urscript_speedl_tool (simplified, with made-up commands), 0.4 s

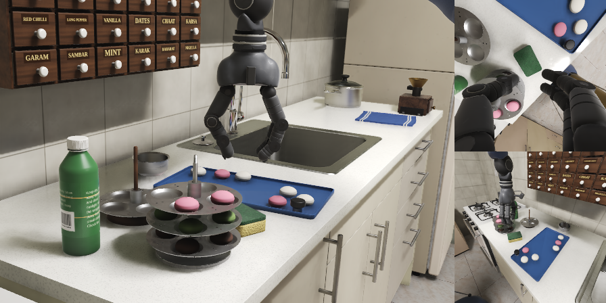R 43 238 939, 1 100 -1, 100 -1 7, 42, tips 0 -33 176, 15 31 178, -15 32 178. Camera 1307, 1 25 97, 100 -4 0

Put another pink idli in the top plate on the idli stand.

speedl(in_tool([0.154, 0.114, 0.124, 0.01, -0.01, -0.07]), a=5)
rq_move(184)
set_thumb([0.000, 0.000, 0.000])
set_index([0.000, 0.000, 0.000])
set_middle([0.000, 0.000, 0.000])
